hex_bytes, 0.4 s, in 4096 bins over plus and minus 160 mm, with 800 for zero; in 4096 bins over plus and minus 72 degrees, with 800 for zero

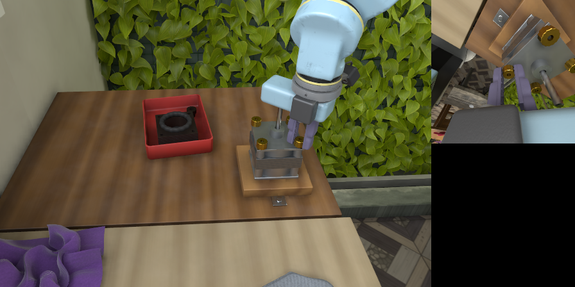R 145 357 448, 0 100 -1, -81 0 58, 16. Camera 463, 0 63 77, 100 -1 0

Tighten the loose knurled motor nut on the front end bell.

84B8278017F7803DA4FFF
